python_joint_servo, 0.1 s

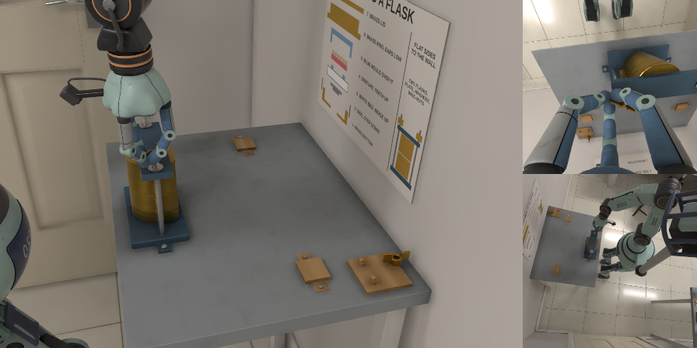R joints 12 -3 141 10 33 -75, 278 -46 183, 5 6 -100, 58 81 8, 0, tips 0 -7 145, 9 5 146, -7 3 146. Torso joints 280. Base. Camera 245 -788 605, 24 82 -53, 96 -27 3
arm.servo_j([0.217, -0.048, 2.454, 0.175, 0.576, -1.311])
arm.gripper.move(0.000)
arm.move_thumb(0.000, -0.007, 0.145)
arm.move_index(0.009, 0.005, 0.146)
arm.move_middle(-0.007, 0.003, 0.146)
torso.move(0.280)
base.move(0.000, 0.000, 0.000)

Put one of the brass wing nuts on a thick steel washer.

arm.servo_j([0.215, -0.044, 2.459, 0.177, 0.568, -1.310])
arm.move_thumb(0.000, -0.004, 0.144)
arm.move_index(-0.002, 0.001, 0.140)
arm.move_middle(0.004, 0.001, 0.141)
